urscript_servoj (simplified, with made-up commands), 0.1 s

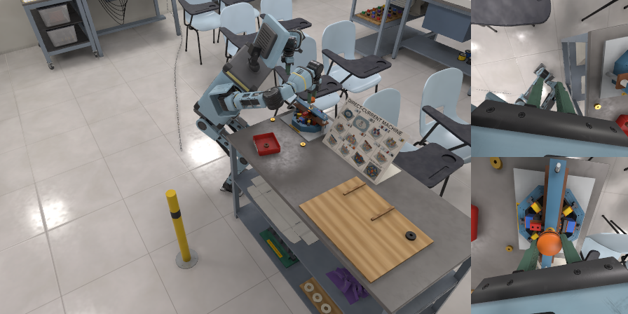R joints 147 14 -85 75 -73 105 -100, 550 -46 185, 0 -1 -100, 25 97 -1, 42. L joints 156 56 -76 135 130 -103 119, 309 218 184, 0 0 -100, 53 -85 1, 25. Torso joints 253. Base. Camera 956 -1867 1395, -34 66 -67, 91 42 -4
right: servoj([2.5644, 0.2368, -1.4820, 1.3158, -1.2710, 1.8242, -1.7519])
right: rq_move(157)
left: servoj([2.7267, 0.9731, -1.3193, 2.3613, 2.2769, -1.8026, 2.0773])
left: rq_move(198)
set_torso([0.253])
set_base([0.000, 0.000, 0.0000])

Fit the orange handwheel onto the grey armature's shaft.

right: servoj([2.5452, 0.2399, -1.4884, 1.3329, -1.2868, 1.8036, -1.7467])
right: rq_move(179)
left: servoj([2.7267, 0.9739, -1.3189, 2.3615, 2.2772, -1.8024, 2.0768])
set_base([0.000, 0.000, 0.0002])
